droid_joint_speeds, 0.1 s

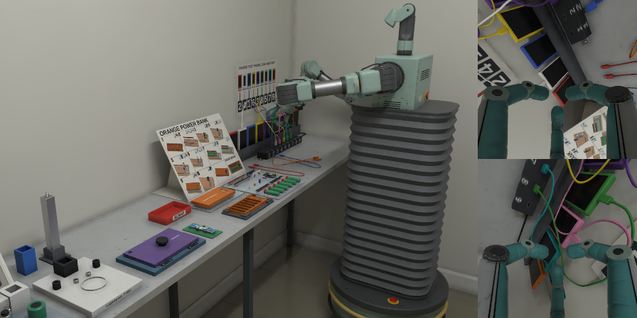R joints 57 22 -24 78 76 -126 61, 680 -275 205, 41 0 -91, 91 1 41, 28, tips 0 -22 133, 20 11 133, -19 11 133. L joints 80 37 -89 120 68 -103 119, 578 141 218, 71 1 -71, -71 -1 -71, 27, tips 0 21 133, 19 -11 132, -19 -11 133. Torso joints 385. Base. Camera -487 2041 679, 53 -80 -29, -84 -55 0

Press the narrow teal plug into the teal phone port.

[0.03, 0.19, 0.11, -0.25, -0.05, 0.25, -0.46, 0.80, 0.000, 0.000, 0.000, 0.000, 0.000, 0.000, 0.000, 0.000, 0.000, 0.00, 0.00, 0.00, 0.00, 0.00, 0.01, -0.01, 0.81, 0.000, 0.000, 0.000, 0.000, 0.000, 0.000, 0.000, 0.000, 0.000, 0.000, 0.000, 0.000, 0.00]
